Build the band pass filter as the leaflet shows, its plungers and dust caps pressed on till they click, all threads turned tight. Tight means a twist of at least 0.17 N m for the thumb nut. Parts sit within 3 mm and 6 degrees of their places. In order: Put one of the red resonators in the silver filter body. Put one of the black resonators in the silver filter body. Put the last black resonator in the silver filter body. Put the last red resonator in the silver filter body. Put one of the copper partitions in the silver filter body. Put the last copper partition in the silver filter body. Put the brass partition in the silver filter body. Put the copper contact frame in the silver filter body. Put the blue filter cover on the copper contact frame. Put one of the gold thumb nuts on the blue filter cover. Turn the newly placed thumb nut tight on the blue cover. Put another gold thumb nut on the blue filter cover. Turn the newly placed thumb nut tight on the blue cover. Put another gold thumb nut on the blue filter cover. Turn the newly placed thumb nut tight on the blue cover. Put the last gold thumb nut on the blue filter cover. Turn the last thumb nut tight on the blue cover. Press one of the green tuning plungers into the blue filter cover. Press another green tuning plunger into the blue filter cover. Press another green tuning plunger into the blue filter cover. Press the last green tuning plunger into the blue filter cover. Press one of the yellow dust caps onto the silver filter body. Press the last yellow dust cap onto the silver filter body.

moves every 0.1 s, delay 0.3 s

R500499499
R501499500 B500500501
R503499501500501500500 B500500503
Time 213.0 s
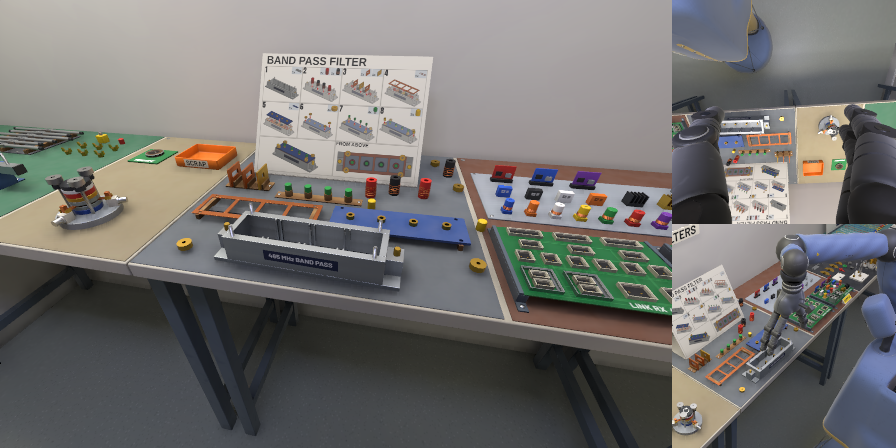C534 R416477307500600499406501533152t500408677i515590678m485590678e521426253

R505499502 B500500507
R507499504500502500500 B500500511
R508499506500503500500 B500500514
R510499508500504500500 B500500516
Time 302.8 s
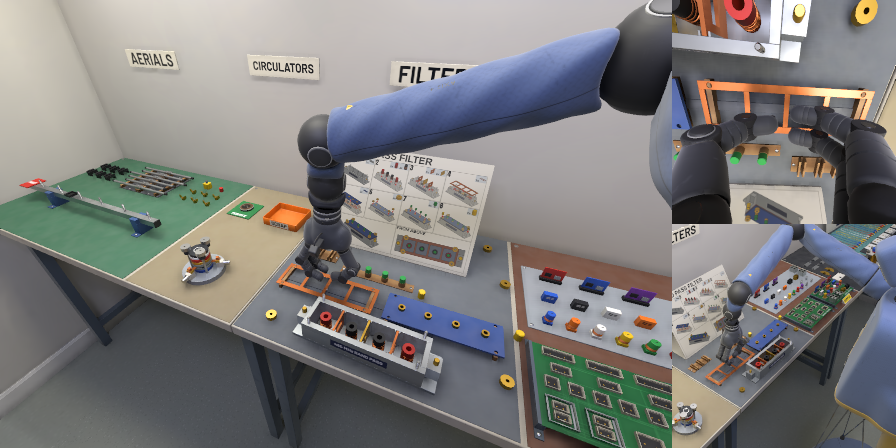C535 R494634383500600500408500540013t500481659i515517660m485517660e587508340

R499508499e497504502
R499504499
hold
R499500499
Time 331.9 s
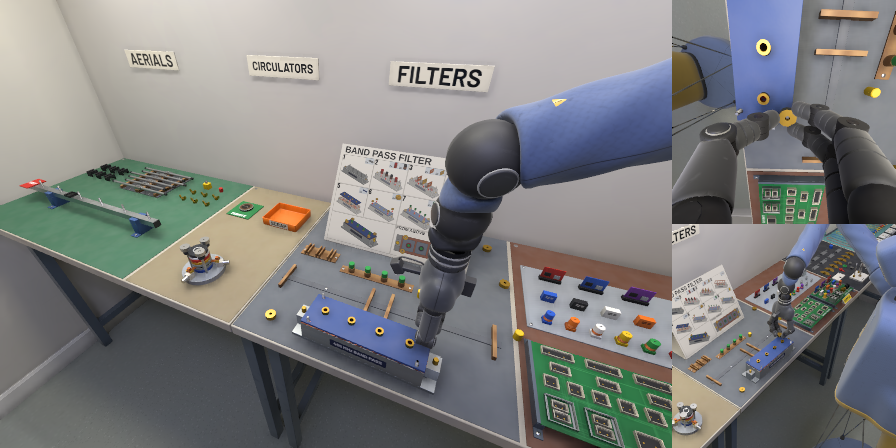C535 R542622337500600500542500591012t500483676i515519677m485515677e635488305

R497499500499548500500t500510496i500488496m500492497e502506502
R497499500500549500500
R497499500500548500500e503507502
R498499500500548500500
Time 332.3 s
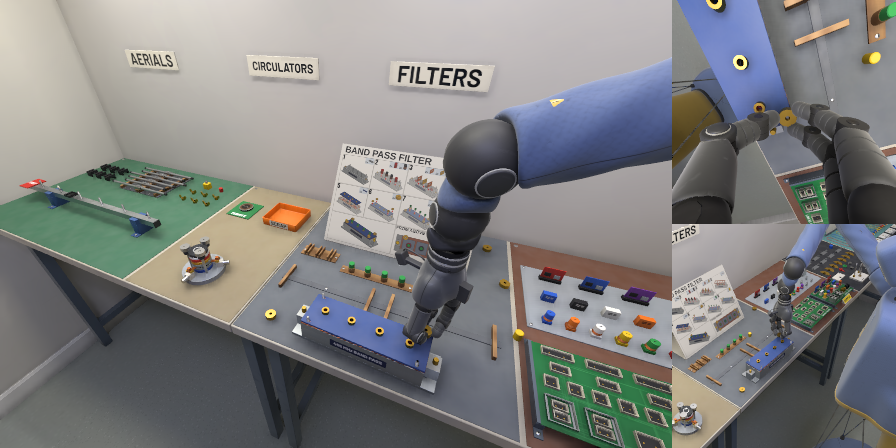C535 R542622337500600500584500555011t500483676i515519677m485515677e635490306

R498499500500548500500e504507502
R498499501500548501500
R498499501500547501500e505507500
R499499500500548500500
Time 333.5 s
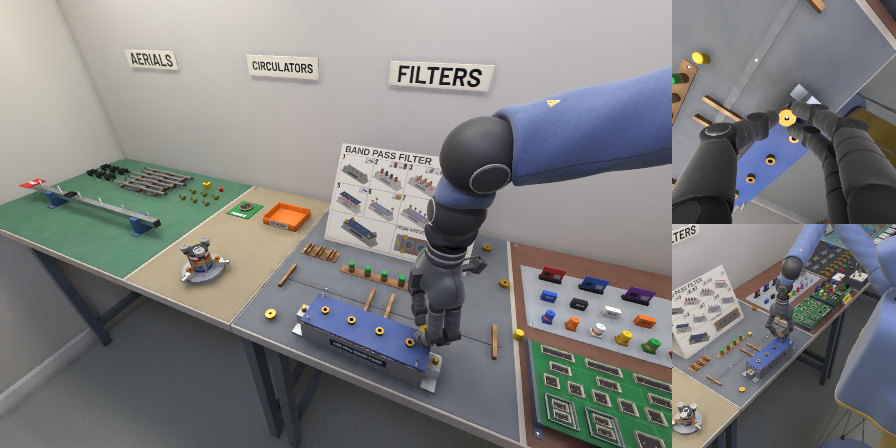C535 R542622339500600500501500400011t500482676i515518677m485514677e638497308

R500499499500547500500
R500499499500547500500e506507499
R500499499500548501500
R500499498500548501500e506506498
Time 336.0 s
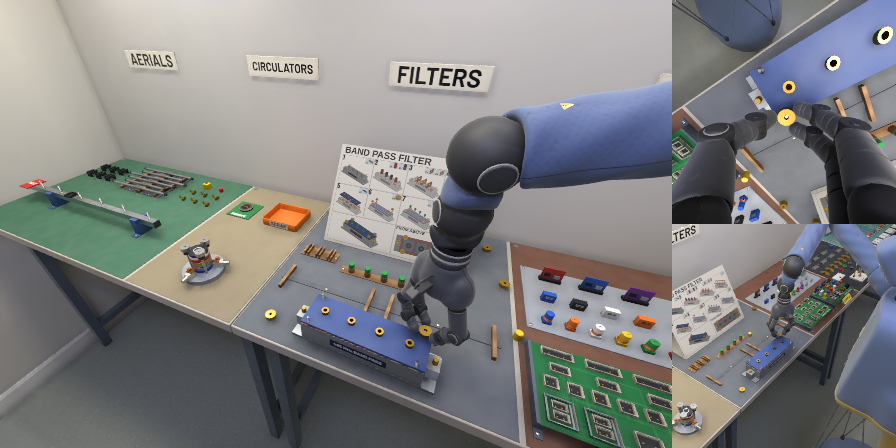C535 R543621338500600500432500573017t500480676i515521677m485518677e642503308

R500498501501451500500t500498500i500500501
R499499501501452500500e500496497
R499499501500451499500m500501501
R498498501500451499500m500501501
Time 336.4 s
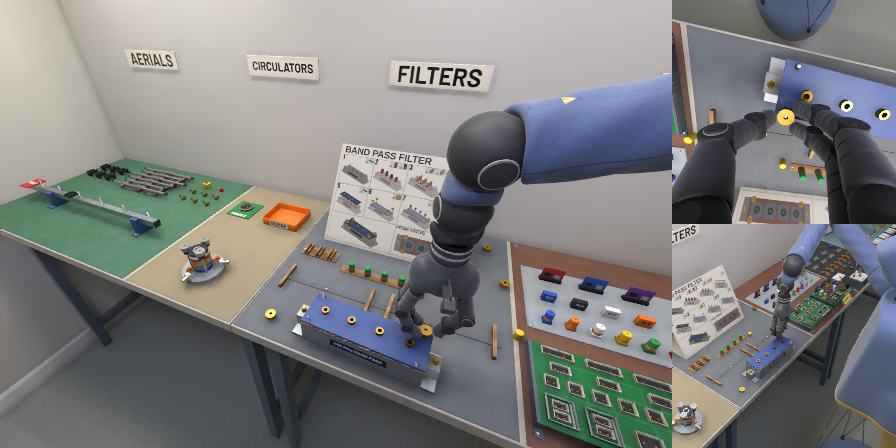C535 R543620338500600500400500510019t500479676i515520678m485519677e642501308

R497499500501452500500e500498498
R498499500501452500500
R498499500500451500500
R498499500500451499500e499496499
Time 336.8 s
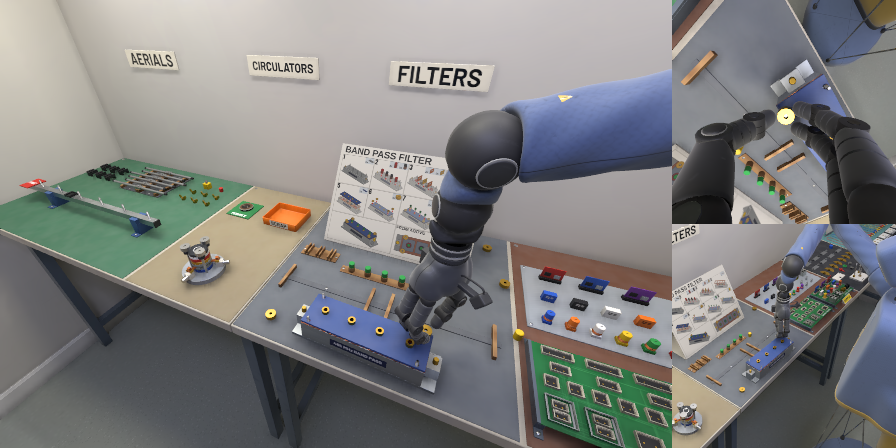C535 R543620339500600500419500442020t500478676i515521678m485521678e640499307

R498499500501451499500
R497498500501451500500e499495498
R497499499500452500500
R498499499500451500500e499496498
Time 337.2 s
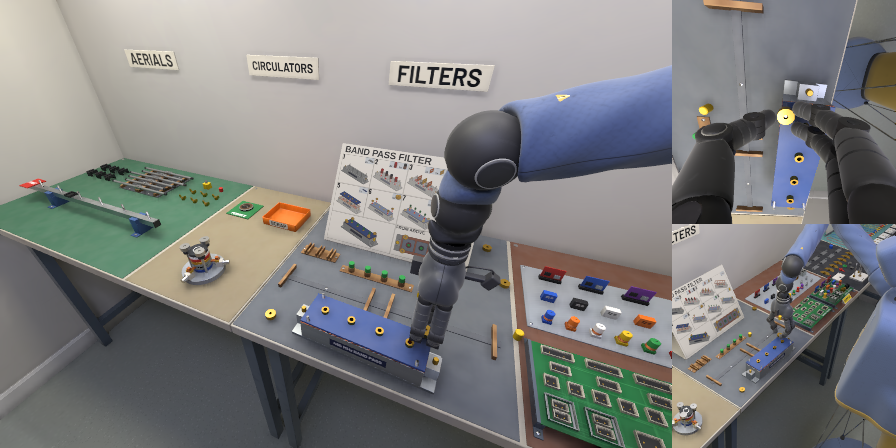C535 R542620339500600500487500401020t500478676i515521678m485521678e639497307

R498499499500452500500
R498498499501451500500
R497499498501451499500e498495499
R498499498501452499500
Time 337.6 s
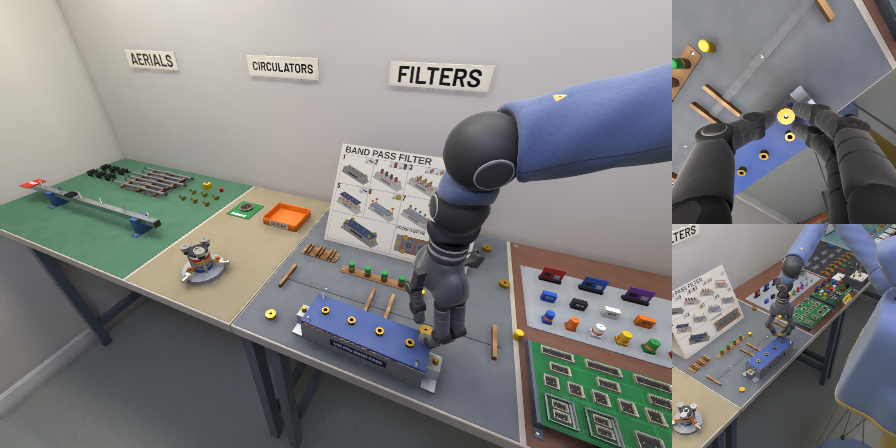C535 R542620339500600500548500412020t500478676i515521678m485521678e638494307

R498499499500452500500e499495498
R499499498500452500500
R499499498500451500500
R498499498500451499500e499496498
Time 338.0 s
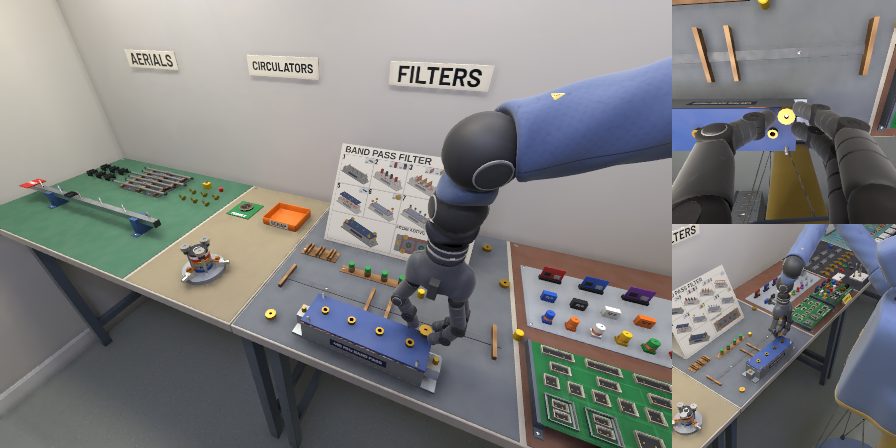C535 R542621339500600500594500467020t500478676i515521678m485521678e636492306

R499499498500452499500
R499500498500452500500e500496497
R500502498500451500500
R500503498501451500500
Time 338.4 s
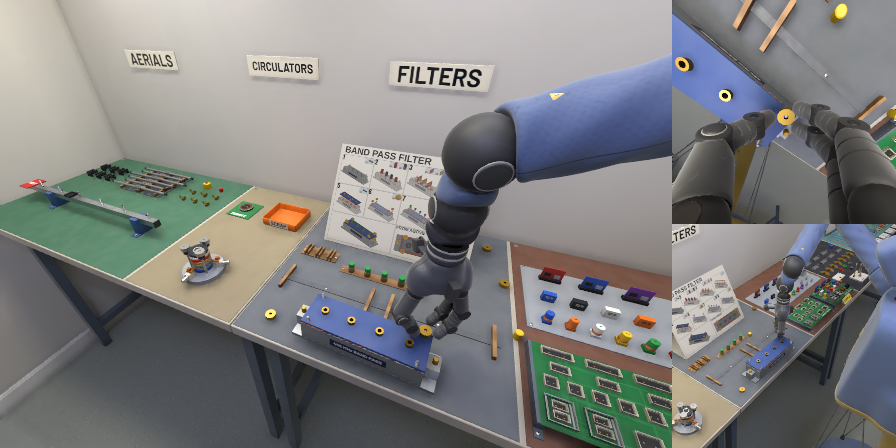C535 R542620338500600500593500537020t500478676i515521678m485521678e635490306

R499504499501453500500t500502500i500498500m500497500e500499499
R499502500500468500500t500505500i500495500m500494500
R499500500500486500500
R499499499t500500501i500495500m500500499
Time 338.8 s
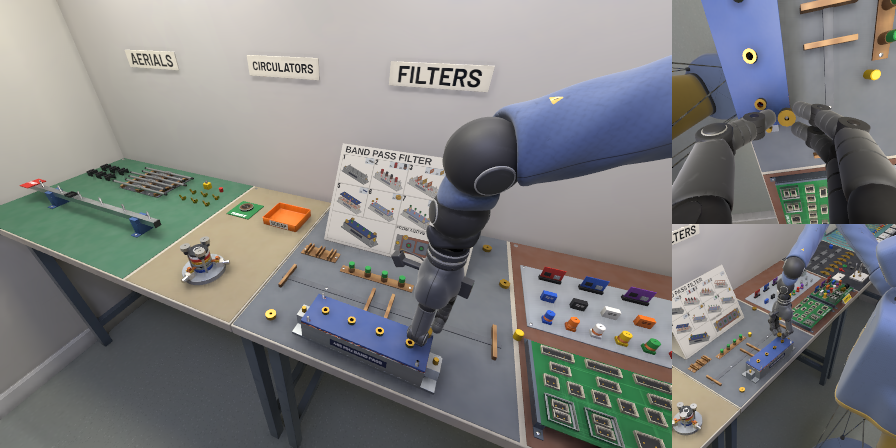C535 R542622338500600500545500589020t500478676i515520678m485520678e634488306

Rt500505498i500497499m500495498
Rt500510496i500493497m500491497
Rt500512495i500492496m500490496
Ri500492497m500490497
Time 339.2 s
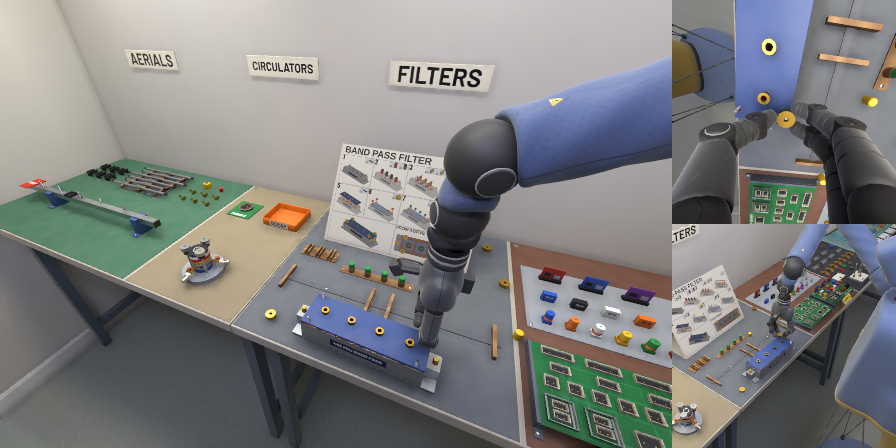C535 R542622338500600500534500594014t500481677i515517678m485518678e634488305

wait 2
R498499499500520500500
R498499500500541500500
R498498500500548500500t500511496i500492497m500490496e503506502
R498498500499548500500t500512495i500490496m500489496
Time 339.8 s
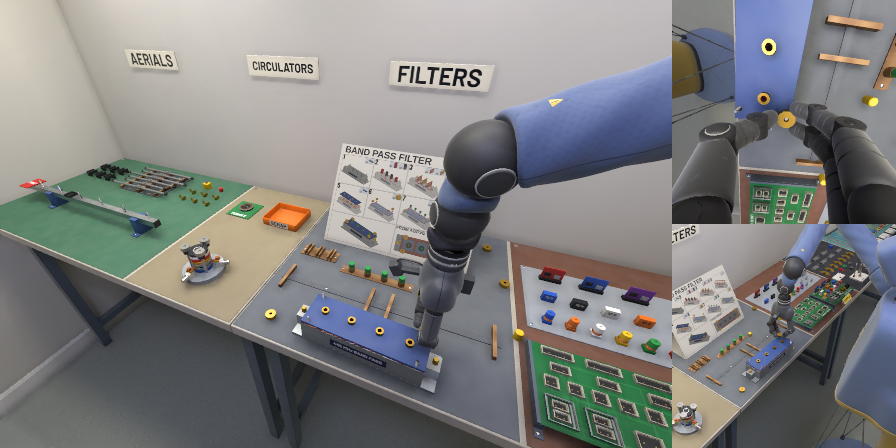C535 R542623338500600500537500593013t500481676i515517678m485518678e634489306

R498498500499549500500t500514494i500489496m500487495e503506501
R499498500500549500500t500514494
R499498500500549500500e505506500
R499498500500549500500
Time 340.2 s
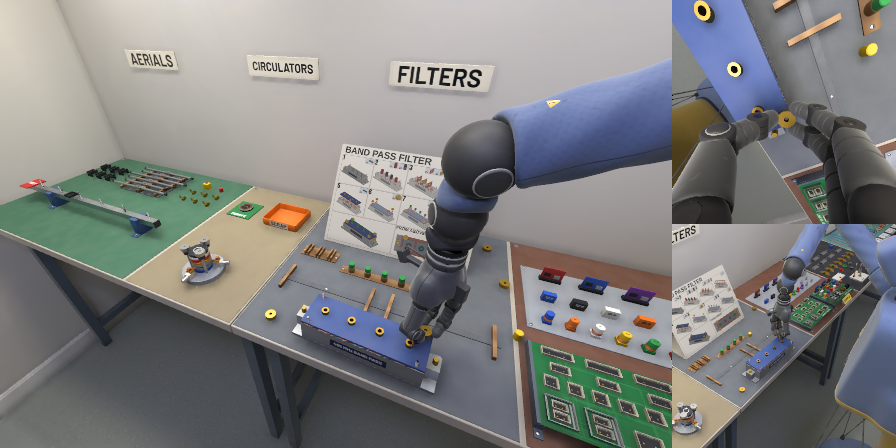C535 R542623338500600500589500546012t500482676i515516678m485517678e635491307

R499498500500549500500
R499498500500548500500e505507500
R499498500500548500500
R499498500500549500500e505505500
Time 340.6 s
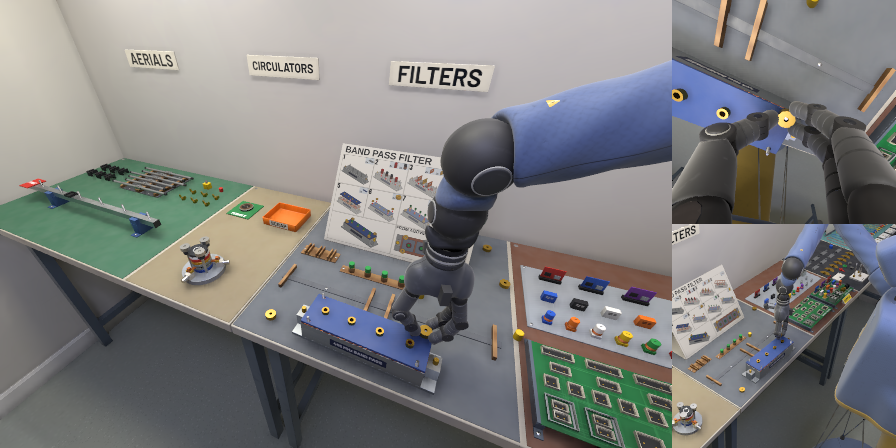C535 R542623338500600500597500475011t500482676i515516678m485516678e637494307

R499498499500549500500
R499498499500549500500e506507500
R500498499500548501500
R500498499500548501500e506506498
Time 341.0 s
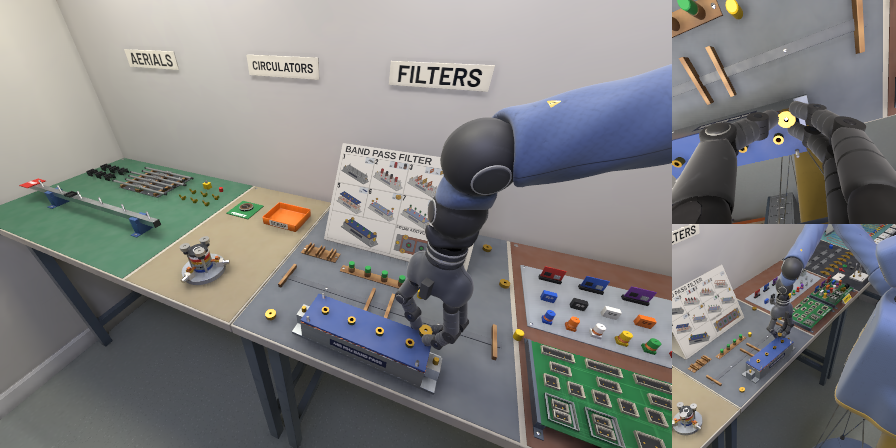C535 R542623339500600500556500417011t500482676i515516678m485516678e637496308

R500498499499549500500
R499498499499549500500
R499498499500549500500e505506499
R499498498500548500500
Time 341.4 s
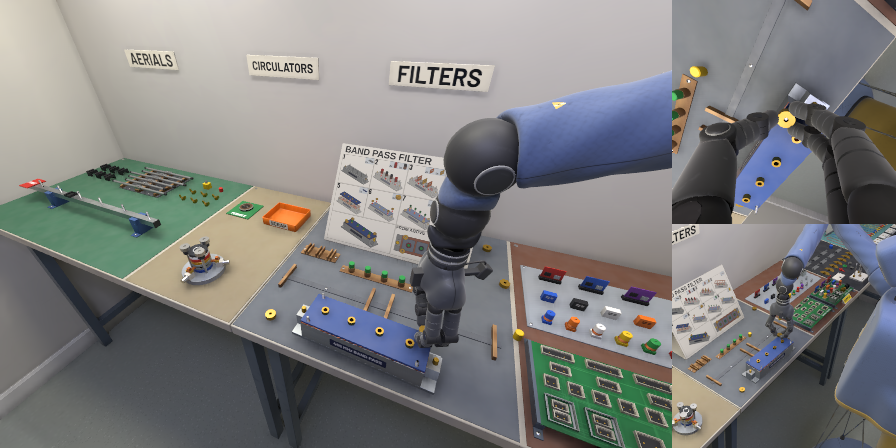C535 R542623339499600500488500401011t500482676i515516678m485516678e639498308

R499498498500548500500e504505499
R499498498500548500500
R499498498500549500500
R499498498500549500500t500515494m500489496e505507500
